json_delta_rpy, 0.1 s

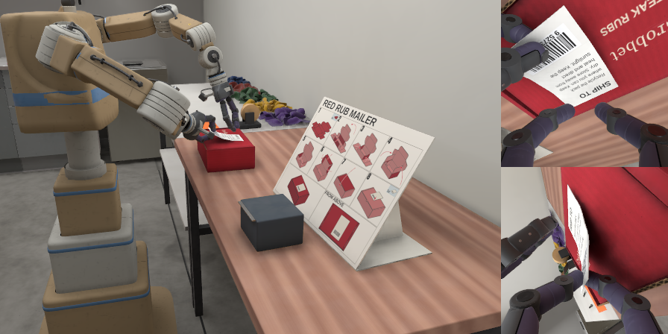R 413 -24 107, 59 70 -40, -50 -7 -86, 0, tips 0 -7 145, 0 4 146. L 493 -21 121, 30 -17 -94, 50 87 0, 20, tips 0 19 146, 0 -18 147. Base. Camera 199 -1402 502, 23 91 -35, 97 -24 0

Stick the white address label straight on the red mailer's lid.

{"right": {"position": {"x": 0.3, "y": 0.0, "z": -0.2}}, "left": {"position": {"x": 1.1, "y": 0.1, "z": -5.1}}}
